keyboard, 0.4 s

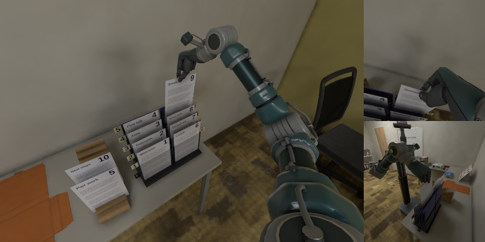R -10 331 595, -35 94 -4, -41 -11 90, 0, tips 15 40 124, 17 51 125, 6 45 63, -10 43 56, -22 42 51. Base. Camera 771, 0 69 73, 100 0 0

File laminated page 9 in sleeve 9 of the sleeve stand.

> a14 f72 s5 i1 e1 l4
